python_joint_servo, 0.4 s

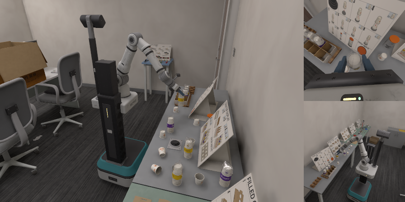R joints 101 22 118 -103 -33 -118, 70 -560 987, 44 -53 -73, -76 -65 2, 47. Torso joints 485. Base. Camera -1353 -864 1606, 84 33 -43, 37 -93 -1
arm.servo_j([1.767, 0.388, 2.066, -1.797, -0.578, -2.051])
arm.gripper.move(0.047)
torso.move(0.485)
base.move(0.000, 0.000, 0.000)

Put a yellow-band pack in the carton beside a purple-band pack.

arm.servo_j([1.628, 0.336, 2.135, -1.790, -0.594, -2.086])
arm.gripper.move(0.041)
